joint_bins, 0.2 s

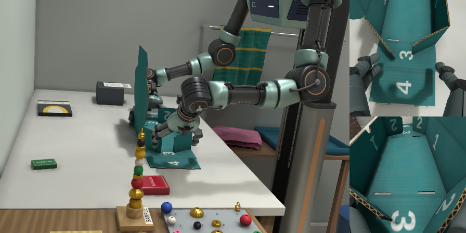R joints 8 8 62 70 -83 -20, 433 -104 820, 1 87 -49, 100 -1 1, 126, tips 0 -96 131, 12 86 138, -12 80 141. L joints 3 18 84 58 -89 -3, 432 204 856, 0 -64 -76, -100 0 0, 102, tips 0 60 146, 12 -59 147, -12 -59 146. Torso joints 831. Base. Camera 759 1385 1270, -25 -93 -27, -97 23 11

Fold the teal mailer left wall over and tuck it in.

128 128 128 128 128 128 255 128 128 128 128 128 128 128 128 128 128 123 126 123 129 127 208 128 128 128 128 128 128 128 128 128 128 128 128 128
